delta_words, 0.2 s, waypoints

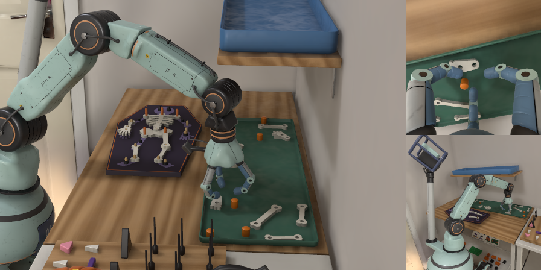R 59 718 1357, 5 100 5, 72 -7 69, 42, tips 0 -29 133, 25 15 133, -25 14 132. Base. Camera 745, 0 38 92, 100 -1 0

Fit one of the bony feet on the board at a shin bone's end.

R down 9 away 1 open 1t500500500i500499499m500500500 B500500500
